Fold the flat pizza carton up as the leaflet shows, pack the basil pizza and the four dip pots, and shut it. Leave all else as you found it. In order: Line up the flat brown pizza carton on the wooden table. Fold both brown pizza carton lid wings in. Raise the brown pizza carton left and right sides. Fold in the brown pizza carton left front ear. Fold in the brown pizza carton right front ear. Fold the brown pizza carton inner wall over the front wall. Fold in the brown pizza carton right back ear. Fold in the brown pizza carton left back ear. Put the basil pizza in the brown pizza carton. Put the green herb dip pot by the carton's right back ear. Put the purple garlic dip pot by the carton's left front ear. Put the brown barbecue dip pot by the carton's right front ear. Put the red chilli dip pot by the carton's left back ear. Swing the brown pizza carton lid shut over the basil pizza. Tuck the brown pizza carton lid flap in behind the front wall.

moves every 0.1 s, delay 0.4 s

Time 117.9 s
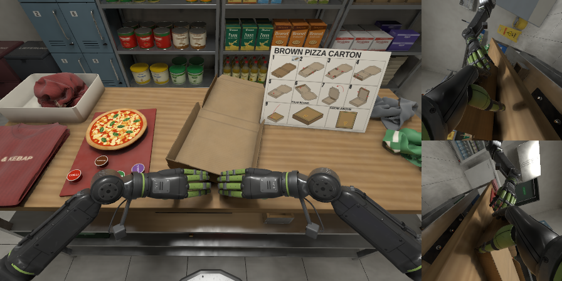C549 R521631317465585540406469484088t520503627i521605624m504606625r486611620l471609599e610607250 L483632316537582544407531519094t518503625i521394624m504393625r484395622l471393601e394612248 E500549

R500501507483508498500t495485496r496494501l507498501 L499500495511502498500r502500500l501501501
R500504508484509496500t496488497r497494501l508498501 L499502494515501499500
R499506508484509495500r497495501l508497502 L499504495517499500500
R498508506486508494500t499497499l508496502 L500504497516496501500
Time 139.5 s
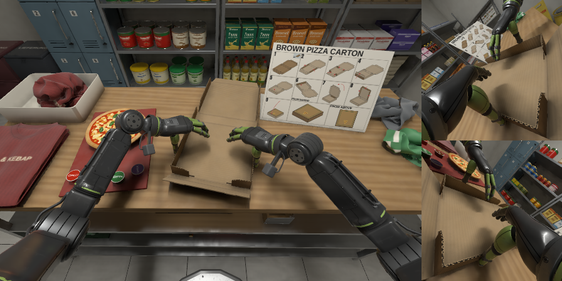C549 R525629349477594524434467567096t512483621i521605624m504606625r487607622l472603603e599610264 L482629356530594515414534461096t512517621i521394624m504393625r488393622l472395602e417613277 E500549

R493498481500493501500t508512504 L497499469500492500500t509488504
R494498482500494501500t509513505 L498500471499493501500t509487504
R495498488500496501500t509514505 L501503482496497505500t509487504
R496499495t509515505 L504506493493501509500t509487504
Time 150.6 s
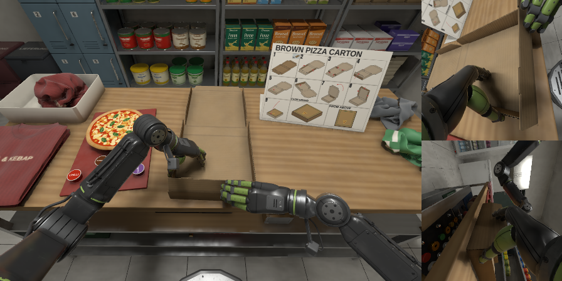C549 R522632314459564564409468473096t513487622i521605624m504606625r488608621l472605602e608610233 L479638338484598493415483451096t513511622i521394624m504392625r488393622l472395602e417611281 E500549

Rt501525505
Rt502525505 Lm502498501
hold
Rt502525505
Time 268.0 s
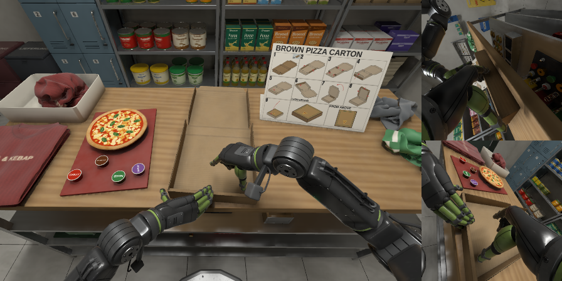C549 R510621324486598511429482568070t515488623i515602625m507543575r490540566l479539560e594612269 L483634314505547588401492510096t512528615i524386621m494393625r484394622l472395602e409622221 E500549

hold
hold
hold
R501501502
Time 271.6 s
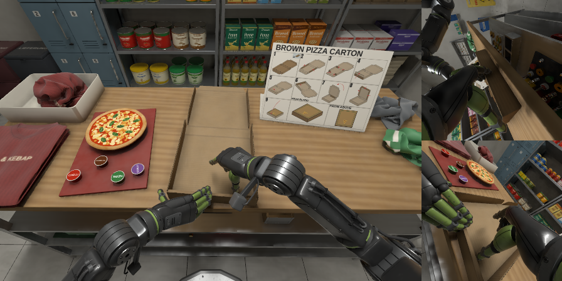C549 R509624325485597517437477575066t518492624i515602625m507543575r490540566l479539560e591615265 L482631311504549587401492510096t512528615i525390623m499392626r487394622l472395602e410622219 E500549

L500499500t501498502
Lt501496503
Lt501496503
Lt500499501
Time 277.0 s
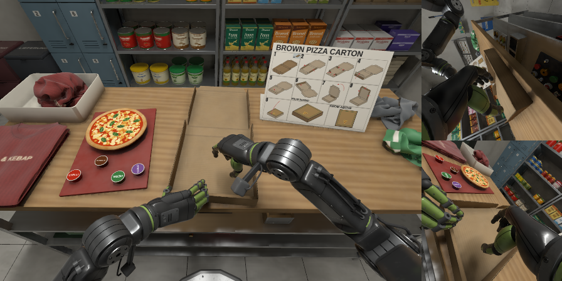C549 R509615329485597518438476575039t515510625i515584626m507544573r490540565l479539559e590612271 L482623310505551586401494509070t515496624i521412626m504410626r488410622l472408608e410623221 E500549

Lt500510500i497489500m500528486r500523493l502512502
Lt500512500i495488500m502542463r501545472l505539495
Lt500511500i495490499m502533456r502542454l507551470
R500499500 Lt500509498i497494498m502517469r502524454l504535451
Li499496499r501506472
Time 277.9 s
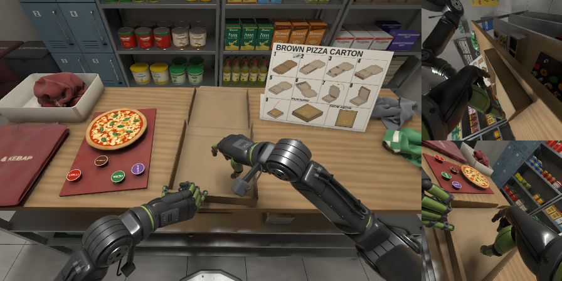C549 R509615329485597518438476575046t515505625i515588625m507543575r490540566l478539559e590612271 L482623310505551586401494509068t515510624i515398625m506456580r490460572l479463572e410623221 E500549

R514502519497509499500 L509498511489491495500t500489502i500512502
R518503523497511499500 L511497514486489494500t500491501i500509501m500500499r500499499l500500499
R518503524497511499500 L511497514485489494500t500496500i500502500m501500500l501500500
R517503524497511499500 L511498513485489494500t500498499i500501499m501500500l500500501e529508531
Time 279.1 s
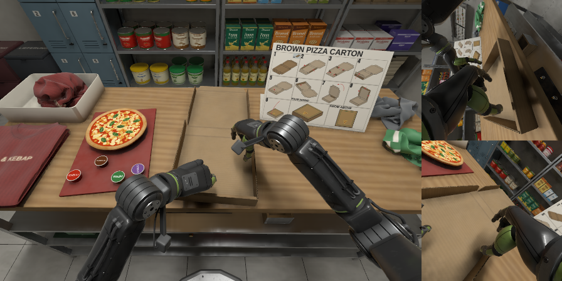C549 R524619349493599511467487593046t515505625i515588625m507543575r490540566l478539559e587609278 L490624321492584554404507475034t515487625i515418626m506457573r490459565l478461559e431629250 E500549

R517502523497511498500 L509499513486489494500e499487531
R517502523498512498500 L509498514485489494500e499485530
R517502523498512498500 L509498514485489494500e499484528
R517502522497511499500 L509498514486489494500e498483526
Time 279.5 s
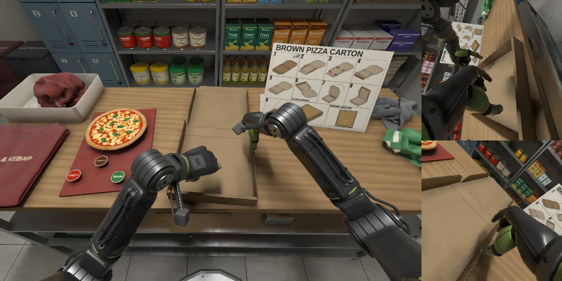C549 R532621359496600506483493598046t515505625i515588625m507543575r490540566l478539559e585607282 L494624326492594533410507457045t515494625i515412625m506457574r490459566l479461560e432624265 E500549

R515502521497510499500 L508499512487490494500e497484523
R510501513498507499500 L504499507492493496500e498490514
hold
hold
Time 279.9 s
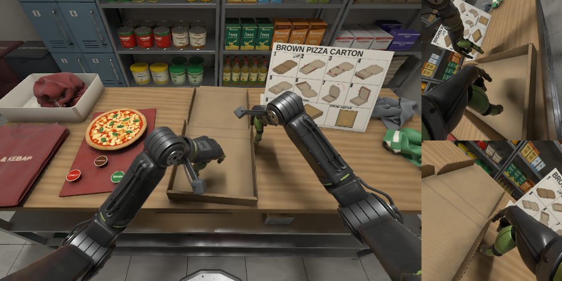C549 R540622369499600502500498600046t515505625i515588625m507543575r490540566l478539559e581604287 L498624331496599510419503442045t515494625i515412625m506457574r490459566l479461560e431618277 E500549

R499498498 L499498499500500500500
hold
L500499500
hold
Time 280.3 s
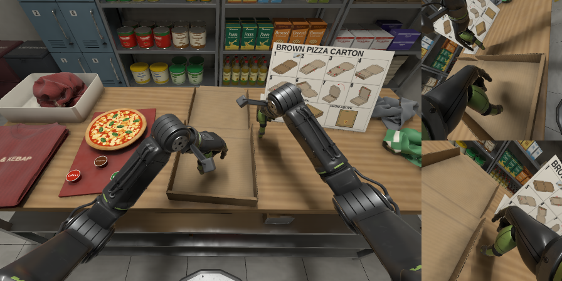C549 R543623374500600499508501600046t515505625i515588625m507543575r490540566l478539559e580602289 L500624334500600500424500435045t515494625i515412625m506457574r490459566l479461560e431615280 E500549

hold
R499498498 L499499498
R499498498
hold
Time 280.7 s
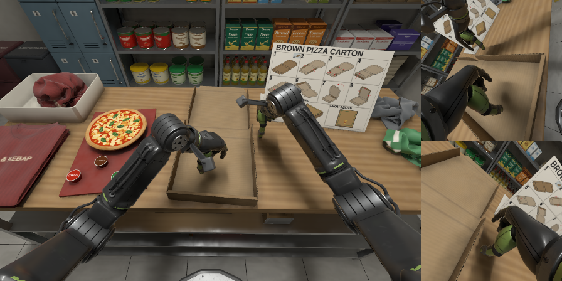C549 R543623374500600500508500600046t515505625i515588625m507543575r490540566l478539559e580602289 L500624334500600500424500435045t515494625i515412625m506457574r490459566l479461560e431615280 E500549

hold
R499508499 L499510499
R499517499 L499521499500501500500
R499522498 L499527499
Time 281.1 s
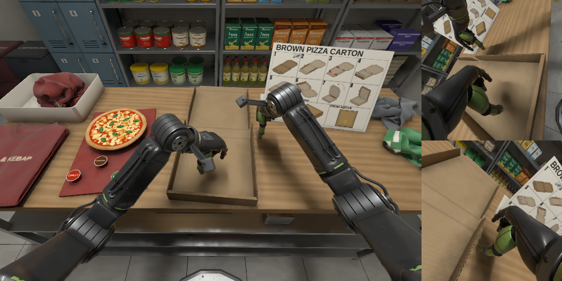C549 R543623374500600500508500600046t515505625i515588625m507543575r490540566l478539559e580602290 L500624334500600500424500435045t515494625i515412625m506457574r490459566l479461560e431615280 E500549

R499521498501501500500 L499526499
R498517498 L499523499
R496512499 L499519499
R494505500 L499516499
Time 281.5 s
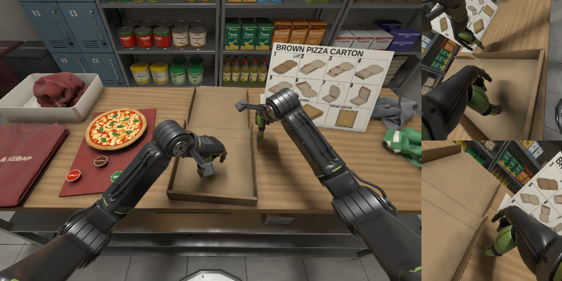C549 R543629374500600499508501600046t515505625i515588625m507543575r490540566l478539559e580604288 L500631334500600500424500436045t515494625i515412625m506457574r490459566l479461560e429617277 E500549

R493501500 L499511499
R495499499 L499506499
R497499499 Li500499500
hold
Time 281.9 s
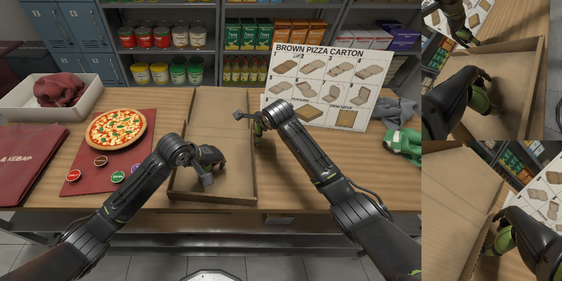C549 R541635374500600500509500600046t515505625i515588625m507543575r490540566l478539559e578607286 L500640334500600500423500436045t515495625i515412625m506457574r490459566l479461560e428619273 E500549

Li500498500
R498499500500499500500t501505500i500494500
R496499499500492499500t501511500i500488500 Lt500498500
R494499497500485498500i500488500
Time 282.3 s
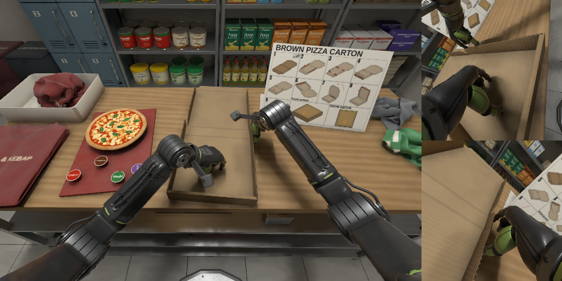C549 R540635374500600500509500600046t514506625i515589625m507543575r490540566l478539559e578607287 L500640334500600500423500436046t515496624i515413625m506457574r490459566l479461560e428619274 E500549

R493499497501482497500t501510500i500488500 Lt500498500i500497500
R493499497501481497500t501509500i500488500 L499506499500500500500
R493499496500481497500t502509500i501487500 Lt500497500
R494499496500481497500t502509500
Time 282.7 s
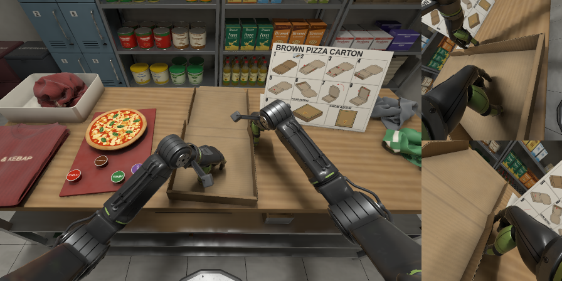C549 R539635374501600500497500600034t514513624i515580625m507543575r490540566l478539559e579606287 L500640334500600500423500436046t515496624i515413625m506457574r490459566l479461560e428619274 E500549

R495500495501482497500t502511500i501500500 L498506498
R495500495502482497500t502512500 Lt500496500i500497499
R496500495502481497500t502507499i500496499
R496499495502481497500t504509497i502482496m500500498r500500499l501500499 Lt500496501
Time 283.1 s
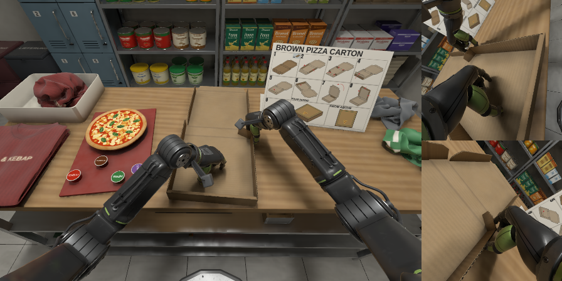C549 R537635373506600502470500595023t513520625i514571626m507543575r490540566l478539559e582604287 L500640335500600500423500436047t515496624i515413626m506457574r490459566l479461560e428619274 E500549

R496499495502482497500t504518494i504471492m500500497r500500497l501500497
R497499495502482497500t505525490i505470489m500500497 Lt500495501i499498501
R497498495503481497500t505525491i503482493m500500497r500500497
R498497495503481498500t506523491i502490496m500500497r500500497l501500498 Lt500494500
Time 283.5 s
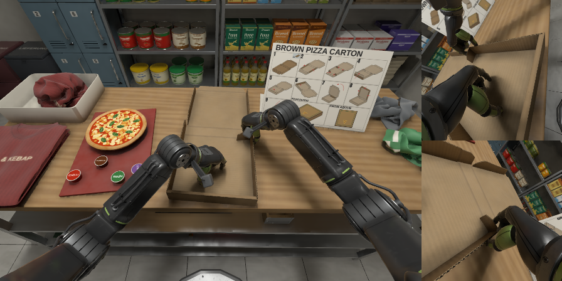C549 R536635371510599507445500583015t512527624i515569625m507543574r490540566l479539559e586603287 L500640334500600500423500436047t515496624i515411625m506457574r490459566l479461560e428619274 E500549

R498497494503481498500i502489497m500500497l501500498 Lt500496500i500501500
R498497494503481498500t506521492i502487496m500500497r500500497l500500498 Lt501493500i501506500m500500499r500500499l500500499
R499497495503481498500i502485494m500500497r500500497l500500498 Lt501488500i501512500m500500497r500500497l500500497
R500498495503481499500t506515495i502488496m500500497l500500498 Lt501485500i501514500
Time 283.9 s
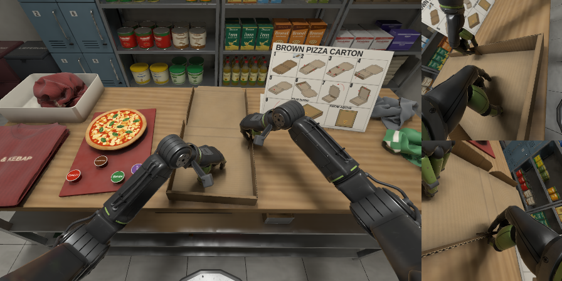C549 R536635369511598514424500565000t512536622i517552621m507543570r490540562l479540556e589601286 L500640334500600500423500436048t514496624i514410626m506457574r490459566l479461560e428619273 E500549

R501498495503481499500t505510497i501493498m500500497r500501497l500501498 Lt501487500i501511500m500500497r500500497
R501498495502482498500t504505499i500497500m500500497l500501498 Lt501492500i501504500m500500497r500500497l501499498
R501499496501489499500t503503500i500499500m500501498 Lt500497500i500499500m500500497l501499498
Rt503501500i500501500r500502499l500501499 Lt500499500i500497500m500500497r500499497l500499498
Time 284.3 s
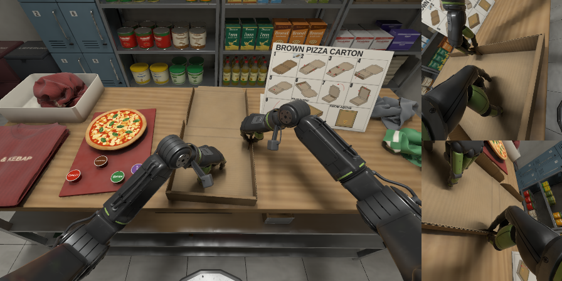C549 R536635368509597521409499541000t513537622i517553623m507544566r490539559l479540553e591599286 L500640334500600500423500436043t515494624i515415626m506457572r490460563l479461557e428619273 E500549

R500499498t502500500i499502500m500501500r500502500l500501500 Lt500501500i500496500r500499499
R500499499500500499500t502499500m500500502r500501502l500500502 Li500495500m500499500r500499500l500500501
R500499500500501499500t501499500i500501500r500500502l500500501 Lt500503500m500500502r500500502
R499499501499508500500t499500500i500499500m500499500r500499500 Li500494500m500500503r500501503l500501502
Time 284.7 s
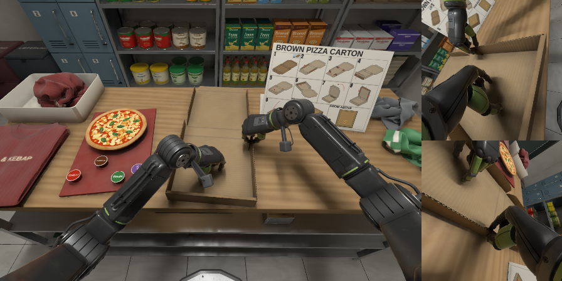C549 R536635367506597525403499525000t515535623i516555625m507544564r490541557l478541552e592598287 L500640334500600500423500436037t515490624i515419625m506456569r490459560l479460555e428619273 E500549

R498499502497515501500t499500500i500499500m500500498l500500499 Lt500503501l500501502
R497499503497519502500t499498500i500502500 Lm500500502r500500502
R497499503497519502500t500495500i500505500r500500499 Lm500500502l501500502
R497499503497519501500t500482500i499521500m500498503r500500502l501499502 Lt500504500i500498500m500500504r500500502
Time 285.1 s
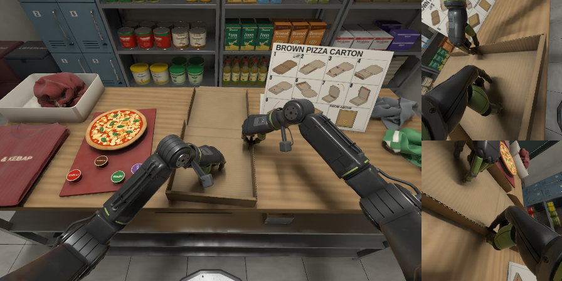C549 R536635367507597524404500529002t516534623i516557625m507544565r490542558l478541553e592598287 L500640334500600500423501436039t515491624i515417625m506456570r490459562l479460556e428619273 E500549

R498499503497519501500t500475500i499528499m499499507r500499506l501499504 Lt500505500m500500503r500500502l500500502
R499499503497519502500t500483500i499522499l500499503
R499498504498518503500t500494500i500507500m500500506l501498503 Lt500506500r500500501
R499498504498518503500i500498501m500501505r500500502l501498503
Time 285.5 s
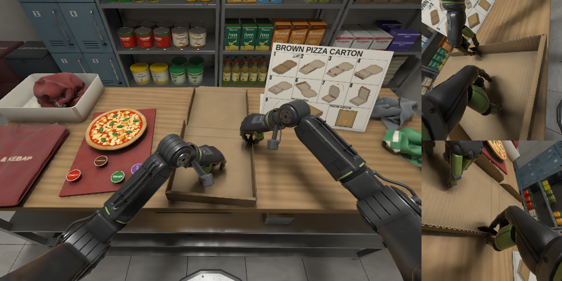C549 R535635369511598517416500554012t515527624i516564625m507544564r490541557l478541552e590600286 L500640334500600500423500436041t515491624i515413625m506456573r490459564l479461558e428619274 E500549

R500499503497519502500t500502501r500500502 Lt499507500i499499500
R501499503498519503500
R502499504498519503500i500499500r499500502l500501501 Lt499508500
R503499503498518503500
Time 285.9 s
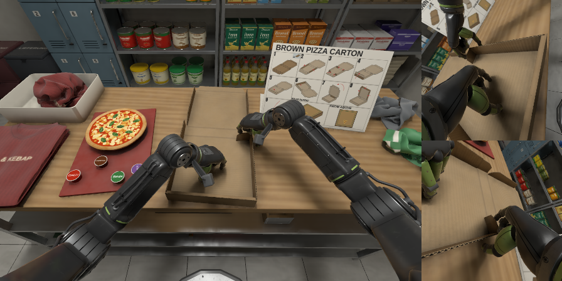C549 R535635370510599510434499575037t515511624i515583625m506543572r491540563l479538557e587601286 L500640334500600500423500436042t515492624i515412625m506456574r490459566l478461559e428619274 E500549

R503498503499516502500l500501501 Lt500509500i501500500
R505496502499511502500 L497504497t500509499
R506492500500506501500l500500501 L497499497
R505485499e506493503 L497483498t500508499
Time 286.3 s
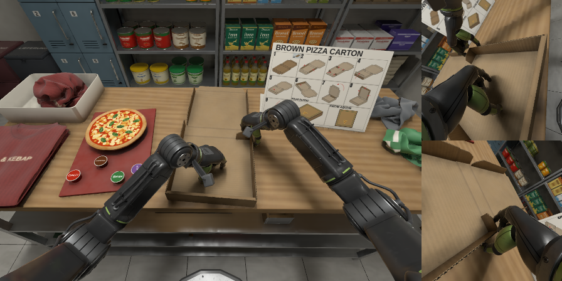C549 R536635372507600504458500591035t515512625i515581625m506544574r490540566l479539559e584603286 L500640334500600500423500436043t515492625i514411625m506456574r490459566l478461559e428619274 E500549

R501478498500499499500 L498465500t500498500
R496477493500497499500 L495460505500497499500t500495501
R490482487500495500500 L491468512500494500500t500494501
R481488478499493501500 L483480524500488500500
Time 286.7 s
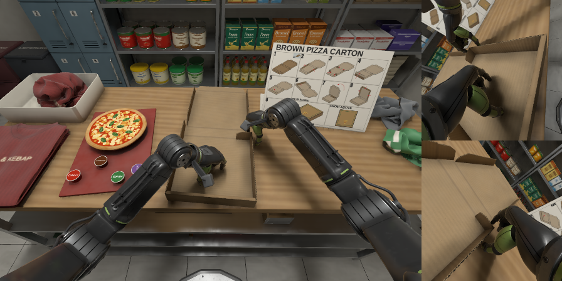C549 R539632372506600502468499595035t515512625i515581625m506544574r490540566l479539559e585603286 L500638334500600500423500436052t515501624i515411625m506456574r490459566l478461559e428619274 E500549

R474494470499492501500 L476490533500483500500
R470498465499492501500 L471496537500481500500
R469498465499491502500 L471498538500480500500
R470498466499491502500 L472498538500480500500
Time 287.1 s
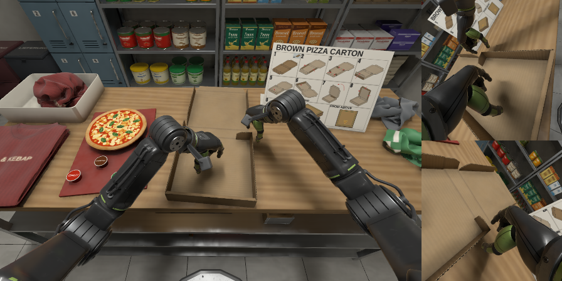C549 R535624367505600502462500592035t515512625i515581625m506544574r490540566l479539560e586601287 L496625340500600500430500428047t515495625i515411625m506456574r490459566l478461559e429614281 E500549

R470499465499491501500 L472497539500481500500
R470498465499491501500 L472497539501481500500
R470498465498491502500 L473497538501480500500e500485515
R471498466498491502500 L473498537501480501500e497481518
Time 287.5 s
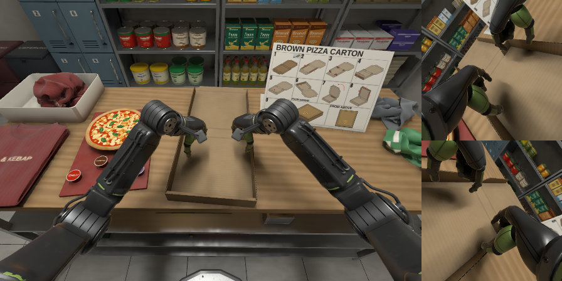C549 R522624353503600502450500587035t515512625i515581625m506544574r490540566l479539560e585605284 L484624356500600499454500411046t515495625i515411625m506456574r490459566l478461559e429611285 E500549

R473498467499492501500 L473497536501482501500
R483499479499495501500 L484498521500489500500
R494499492 L495498507
hold
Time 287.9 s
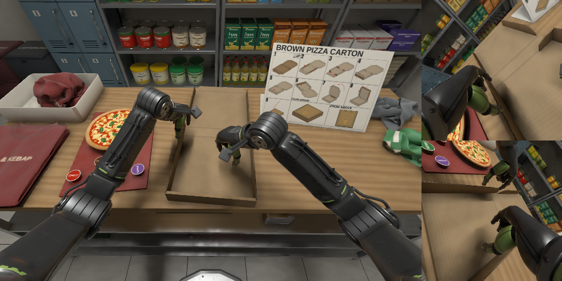C549 R509624338501600501439500579035t515512625i515581625m506544574r490540566l479539560e582608282 L472623373500600500481500402046t515495625i515411625m506456574r490459566l478461559e429605291 E500549

hold
hold
hold
R500499500
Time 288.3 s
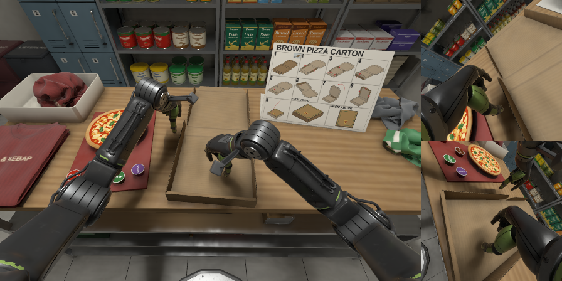C549 R505623332500600500436500577035t515512625i515581625m506544574r490540566l479539560e580610282 L468623379500600499491500400046t515495625i515411625m506456574r490459566l478461559e429602294 E500549

R501499500
hold
hold
hold
R499511498 L499508498
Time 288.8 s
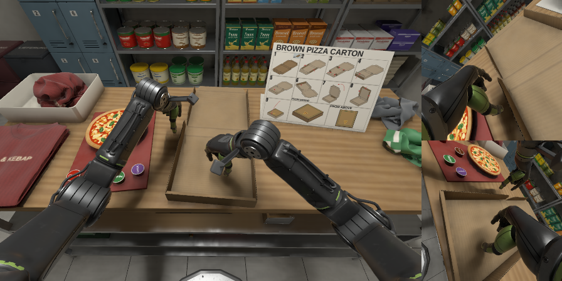C549 R505623333500600500436500577035t515512625i515581625m506544574r490540566l479539560e580610282 L468623379500600500491500400046t515495625i515411625m506456574r490459566l478461559e429602294 E500549

R498522498 L499518497501499500500
R498527497 L498523497
R499526497 L499521498
R499524498 L500517498
R499520499501500500500 L503512498
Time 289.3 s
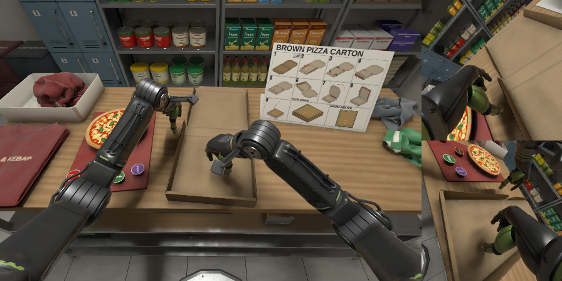C549 R505627333500600500436500577035t515512625i515581625m506544574r490540566l479539560e580611280 L468626379500600500491500400046t515495625i515411625m506456574r490459566l478461559e429604292 E500549

R499515498 L506505498
R500511498 L507500498
R501509498 L505499499
Rt500501500
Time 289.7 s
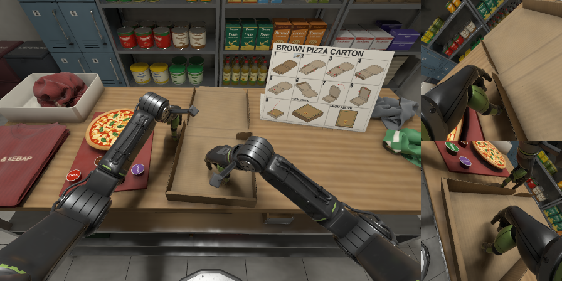C549 R504638332500600500436500577035t515512625i515581625m506544574r490540566l479539560e581614275 L467634378500600500492500400046t515495625i515411625m506456574r490459566l478461559e429607290 E500549

hold
Rt501502500 Lt502500499
L502499499500501501500
Rt501503500 L503499498500508501500i499501500
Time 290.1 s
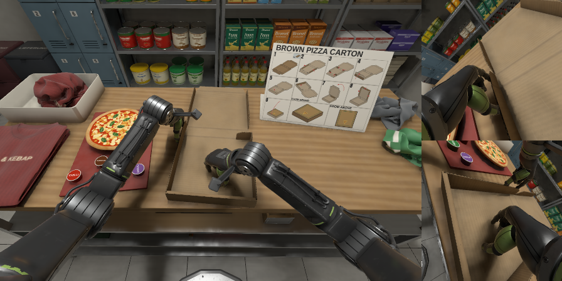C549 R504640333500600501436500577036t515512624i515581625m506544574r490540566l479539560e581615275 L470635379500600501492501400046t514495625i515411625m506456574r490459566l478461559e431607290 E500549

L505499497501515502500
L506499496501518503500t503501500
Rt501504500i500501501 L507499495501519503500
L505499495501519503500t502501501
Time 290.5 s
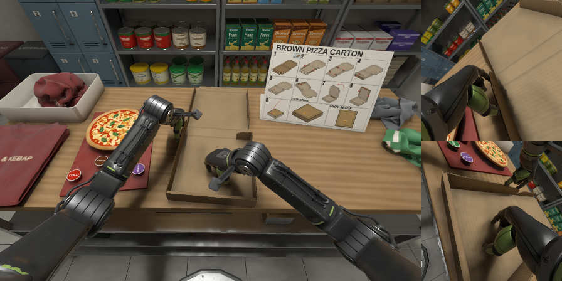C549 R504640333500600501436500576036t515511624i515580625m506544574r490540566l479539560e581615275 L470635379500600500487500401045t514494624i515411625m506456574r490459566l478461559e430607290 E500549

L504499495501519503500i502501501
Rt501505500 L504499495502518502500i502501500
L503499496502518502500t499499500
Ri500501500 L502500495502519503500
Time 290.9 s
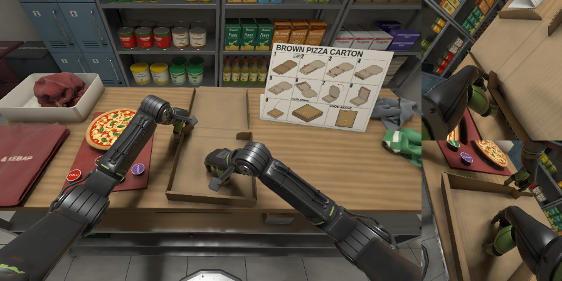C549 R504640333500600501436499576036t515511624i515580626m506544574r490540566l479539560e581615275 L472635377495600503460500408046t516495624i514412625m506456574r490459566l478461559e427605291 E500549

L502499495502519503500
Rt501505501 L502499495503519503500t499500500
Rt501506501 L500499495503518502500
L499500495503518502500
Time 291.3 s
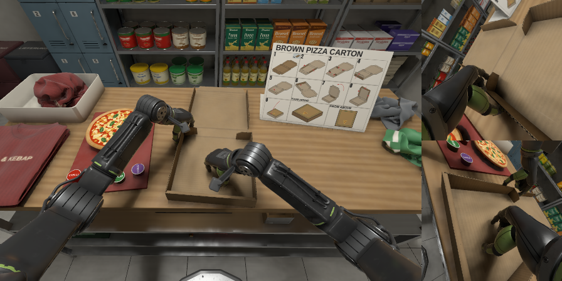C549 R504640333499600501436499576036t515512624i515580626m506544574r490540566l479539560e581615275 L473635375492599507437500423045t516495625i515412625m506456574r490459566l478461559e424604291 E500549

L499499495503519502500
L499499495504519502500
Rt501506500 L499499496504519502500i500500501
L498499496503519501500
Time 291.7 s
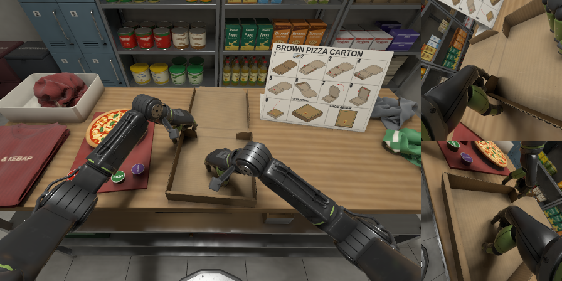C549 R504640333500600500436500576035t515512625i515581626m506544574r490540566l479539560e581615275 L474635374491599513418500443045t515495624i515412625m506456574r490459566l478461559e421602292 E500549

Rt501506499i500501499 L497499496503519501500
L497500496504519501500
L497500497503518501500
L498499498502511500500i500500499
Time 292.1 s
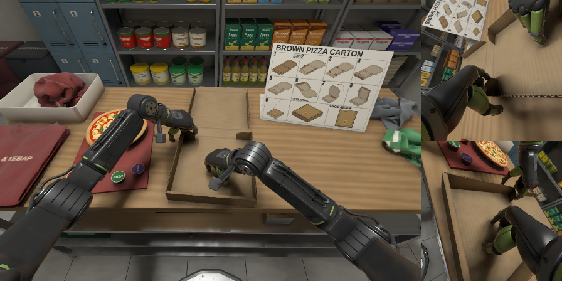C549 R504640333500600500436500576035t515512625i515581626m506544574r490540566l479539560e581615276 L473635372493598520405500468046t515495624i515411626m506456574r490459566l478461559e419600293 E500549

L500499499501504500500
hold
Rt501507500i499499501
Lt500499500i500504500
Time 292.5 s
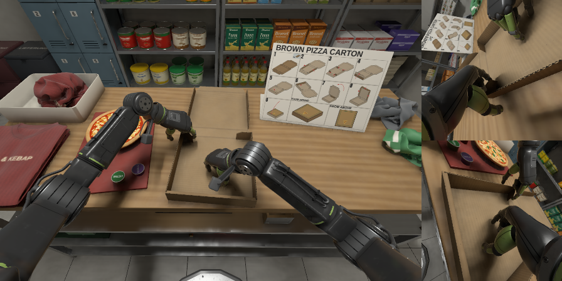C549 R504640333500600500436500576036t515512624i515582625m506544574r490540566l479539560e581615275 L472635371498597526400500492045t515495624i515412626m506456574r490459566l478461559e419599293 E500549

Ri500499501 L501499501499495500500t500496500i500506500
L502499502497487499500i500501500
L502499502496482499500t500496500
L502499502497482499500t500496500
L503499502497482499500
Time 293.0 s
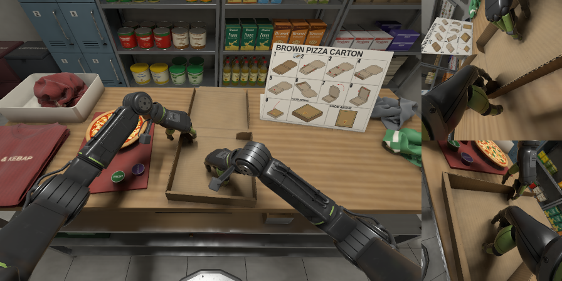C549 R504640333500600501435499576036t514512624i515581625m506544574r490540566l479539560e581615275 L472635371498597526400500491045t515494624i515413625m506456574r490459566l478461559e419599293 E500549

L502499503497482499500i500505500
Rt502508500 L501499503497482499500t501489499i501515500m500500498r500500498l501500498
Rt502508501 L501500504497482498500t502479497i502525498m500500497r500500497
L501500504497482498500t501478496i502524496m500500497l501500497
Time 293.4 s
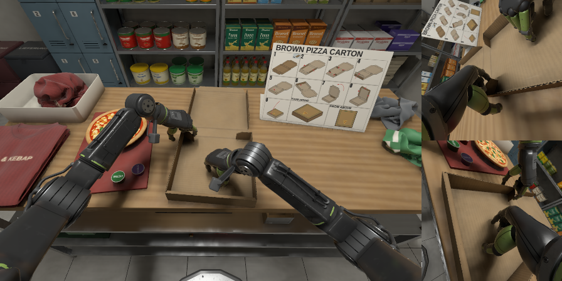C549 R504640333500600501435499576036t515512624i515581625m506544574r490540566l479539560e581615275 L473635372493598520406500467040t515489625i515413625m506456574r490459566l478461559e419601292 E500549

Ri500499500 L500499504497482498500t499508500i499493500m500500502r500500502l500500502
Rt502508500 L500498504497482497500t499514501i498483501m500500502r500500502l500500502
L500498504497482497500t500516502i498479502
L499500504498482497500t500507501i499494501m500500501r500500501
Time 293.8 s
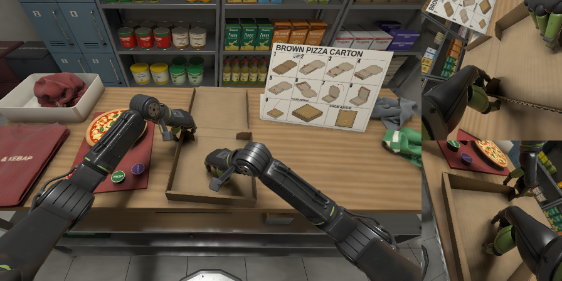C549 R504640333500600501435499576035t515512625i515581626m506544574r490540566l479539560e581615276 L474635374491599513418500443018t516477623i516430625m506456572r490459563l479461558e421602292 E500549

L498500504498482497500t501500500i500501500
Rt502508499 L495499504498485498500
R501508499i500498500 L493497503499490499500
R500498499 L493491501t500499500i500501500
